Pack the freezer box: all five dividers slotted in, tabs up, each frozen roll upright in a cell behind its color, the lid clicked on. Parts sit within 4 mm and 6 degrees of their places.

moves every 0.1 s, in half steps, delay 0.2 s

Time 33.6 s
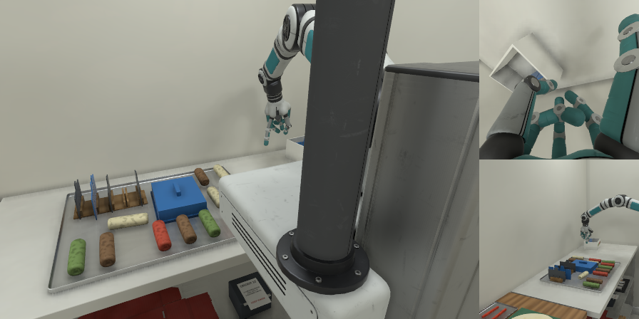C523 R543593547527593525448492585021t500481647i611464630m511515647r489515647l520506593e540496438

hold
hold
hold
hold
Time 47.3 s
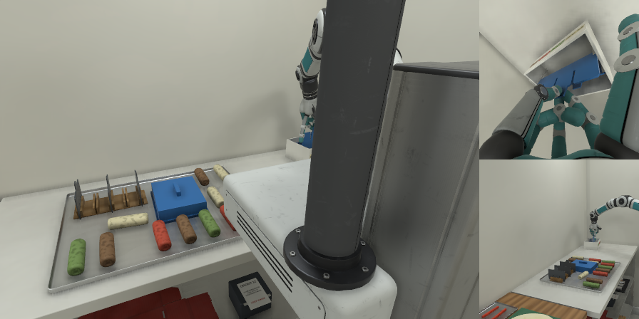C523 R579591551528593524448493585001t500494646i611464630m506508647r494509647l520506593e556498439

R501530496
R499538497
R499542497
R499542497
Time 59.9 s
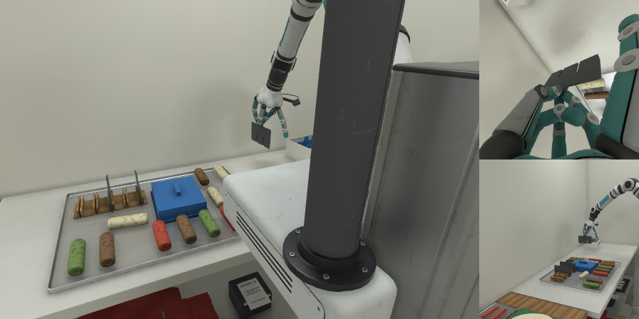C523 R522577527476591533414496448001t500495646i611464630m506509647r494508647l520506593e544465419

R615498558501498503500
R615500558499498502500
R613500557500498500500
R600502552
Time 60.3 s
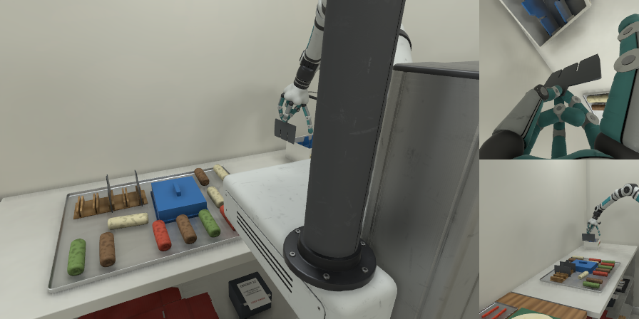C523 R545577539474591532415495447001t500495646i611464630m506509647r494508647l520506593e555475427

R585504542
R560504529
R534502517
R512500507
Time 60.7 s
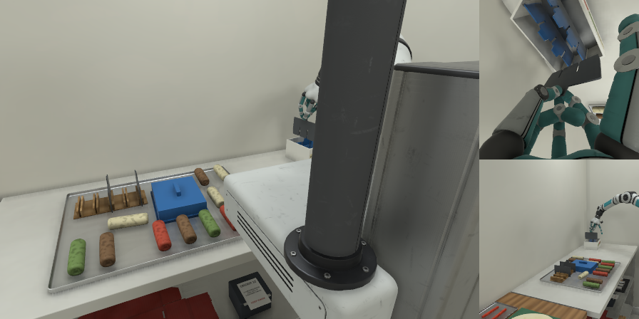C523 R569578552474591531416494446001t500495646i611464630m506509647r494508647l520506593e566491435

hold
hold
R500496496500498500500
hold
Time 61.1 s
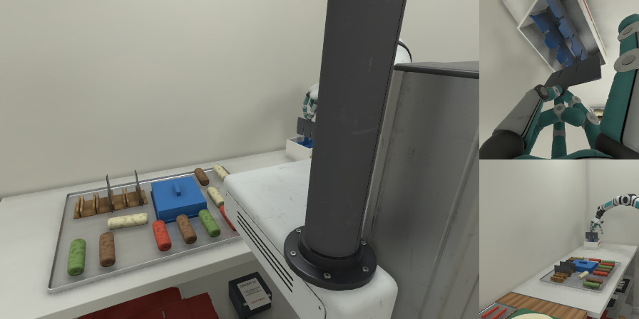C523 R572579553474591532416494446001t500495646i611464630m506509647r494508647l520506593e568496437

R499500497501500498500
R494502498503500497500
R492508497504498495500
R495514496
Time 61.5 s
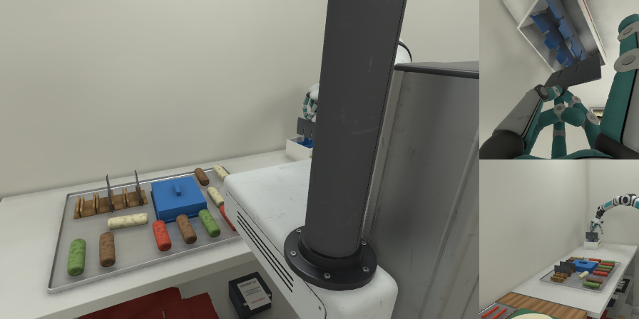C523 R572579553474591531416495446001t500495646i611464630m506509647r494508647l520506593e568496437

R497520497501498496500
R497526497
R497528497
R499526497
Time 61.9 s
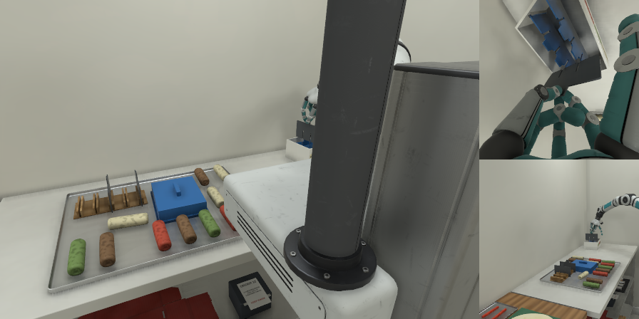C523 R571583553476591533417498444001t500495646i611464630m506509647r494508647l520506593e567496437

R501520498
R501514498
R500506496
R500500496
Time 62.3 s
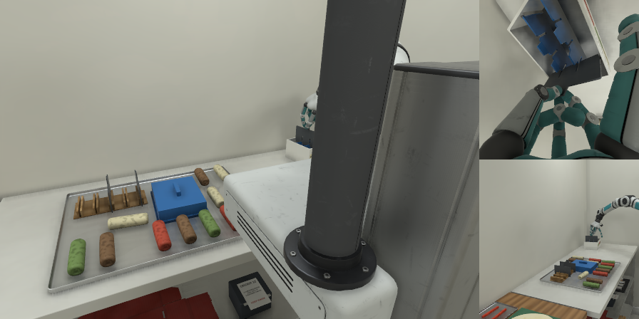C523 R571589554476592533417498444001t500495646i611464630m506509647r494508647l520506593e567499438

hold
R499498497
hold
R499502497
R499508497
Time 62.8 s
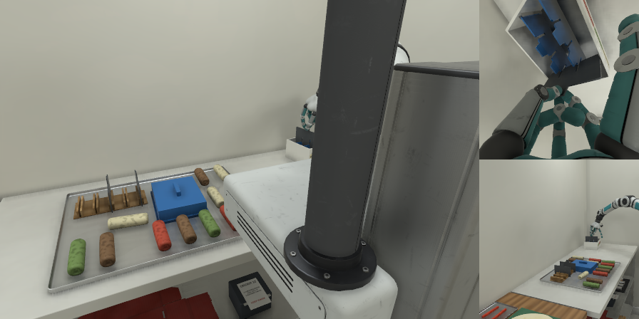C523 R571590553476592533417498444001t500495646i611464630m506509647r494508647l520506593e567499438

R499520497
R499532497
R500542496
R500544496
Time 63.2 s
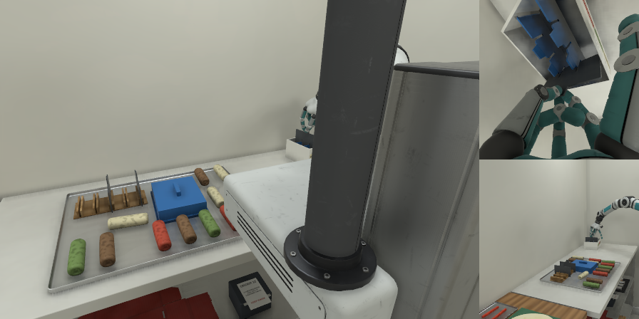C523 R571594553476592533417498444001t500495646i611464630m506509647r494508647l520506593e567501439

R501536498
R499528497
R499518497
R499510497
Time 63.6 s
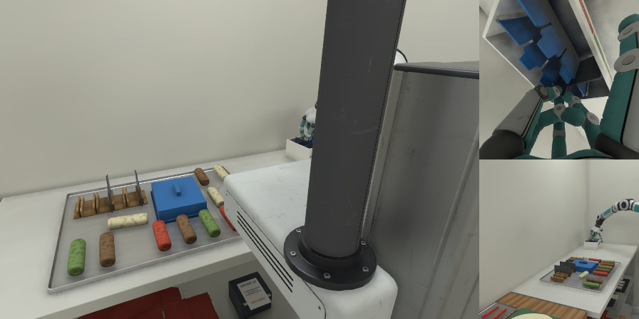C523 R571603553476592532417498444001t500495646i611464630m506509647r494508647l520506593e568506440

hold
hold
Rt500491500m504505500r496505500
hold
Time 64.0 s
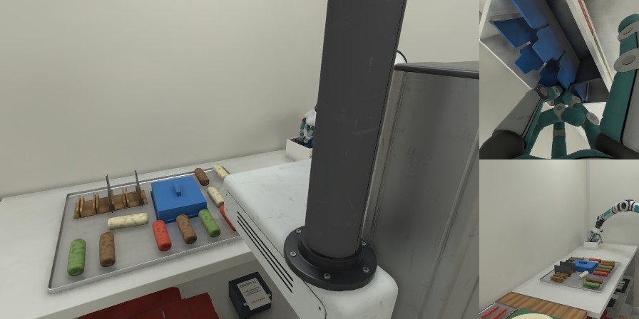C523 R571605553476591533417498444001t500495646i611464630m506509647r494508647l520506593e568508441

Rt500491500r496505501
R499498497t500490500m503504500r497504500
Rt500495501m502502500r499502500
hold
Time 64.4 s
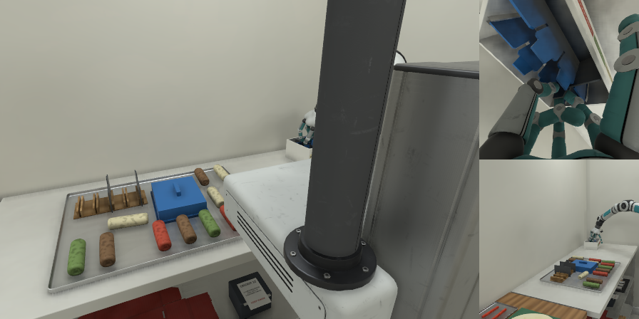C523 R571606554476592533417498444015t500486646i611464630m509513647r490513647l520506593e568509441

hold
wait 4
R497496497
R495496496
hold
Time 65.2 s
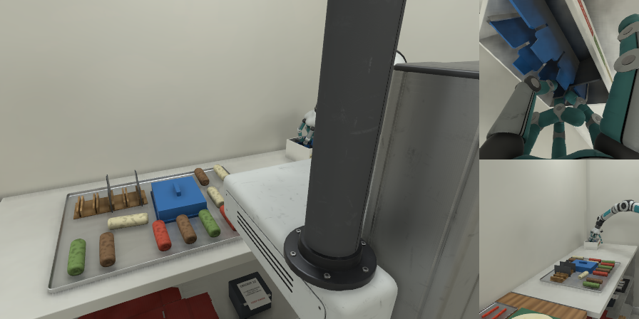C523 R571606553476592533417498444020t500482647i611464630m510515647r490514647l520506593e568508441

R500498496
hold
R501496498
R499486497
R498474495
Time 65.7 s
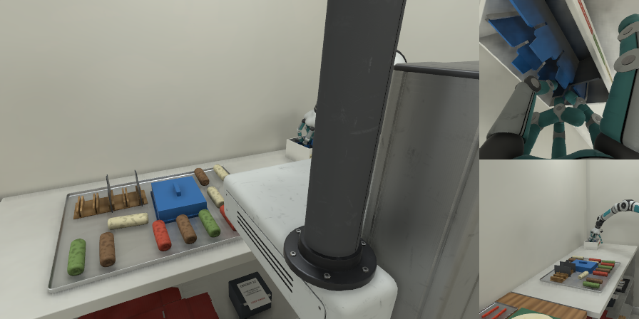C523 R571606553476592533417498444020t500482647i611464630m511515647r490514647l520506593e567508441

R483460487
R465454479498502499500
R435460463497502497500
R408476449497502497500
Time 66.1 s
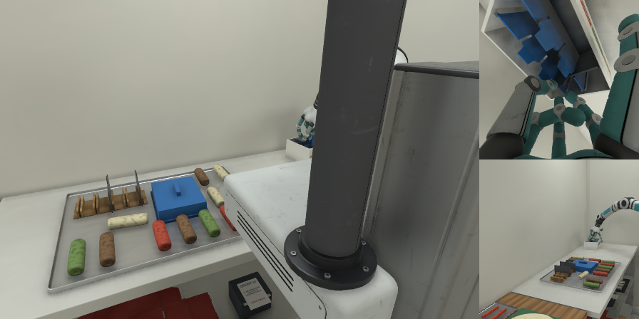C523 R568600552476592533417498444020t500482647i611464630m511515647r490514647l520506593e567503439

R392486441495502496500
R385490436493502495500
R383490435494504498500
R383490435494504498500
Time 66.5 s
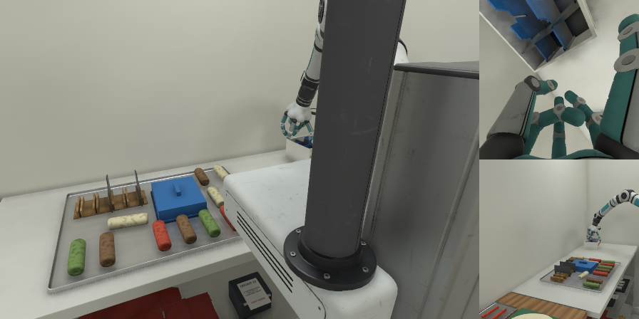C523 R548595541480593530416499446020t500482647i611464630m511515647r490514647l520506593e557487435

R385492436495502496500
R385492436495502496500
R383492435492502497500
R385492436492504497500
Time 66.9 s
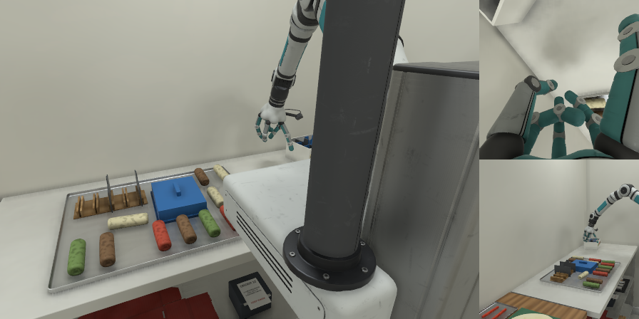C523 R522594527483595528414500448020t500482647i611464630m511515647r490514647l520506593e544476428

R385492436494504498500
R385492436494502498500
R385492436494502498500
R387492437494502498500
